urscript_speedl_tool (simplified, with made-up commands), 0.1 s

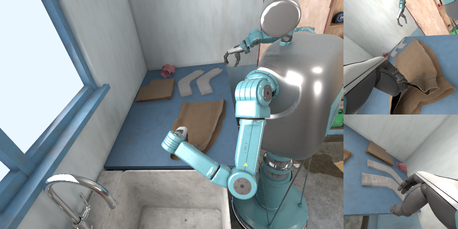R 287 611 1243, -14 98 11, -77 -18 62, 45, tips 15 17 124, 21 77 125, 4 77 125. L -57 714 691, 4 97 25, -13 25 -96, 0, tips 15 -36 124, 21 -47 124, 4 -46 125. Base. Camera 1634, -11 61 79, 99 17 0

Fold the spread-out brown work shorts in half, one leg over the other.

right: speedl(in_tool([0.000, 0.000, 0.000, 0.00, 0.00, 0.00]), a=5)
right: rq_move(136)
right: set_thumb([0.000, 0.000, 0.000])
right: set_index([0.000, 0.000, 0.000])
right: set_middle([0.000, 0.000, 0.000])
left: speedl(in_tool([0.009, 0.041, 0.063, 0.21, 0.02, 0.00]), a=5)
left: rq_move(255)
left: set_thumb([0.000, 0.000, 0.000])
left: set_index([0.000, 0.000, 0.000])
left: set_middle([0.000, 0.000, 0.000])
set_base([0.000, 0.000, 0.00])
